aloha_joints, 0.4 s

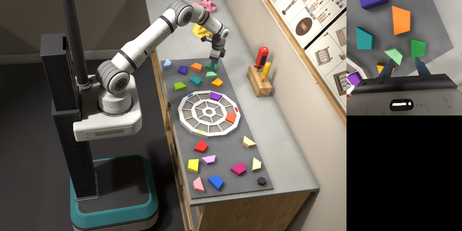R joints -29 58 73 -1 49 -115, 639 315 76, -1 -1 -100, 58 81 -1, 59. Torso joints 524. Base. Camera 26 -1119 1311, 18 65 -74, 98 -20 6
[-0.501, 1.012, 1.280, -0.009, 0.861, -2.015, 0.54, 0.524, 0.000, 0.000, 0.000]

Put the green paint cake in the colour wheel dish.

[-0.551, 1.116, 1.095, -0.001, 0.937, -1.958, 0.54, 0.524, 0.000, 0.000, 0.000]
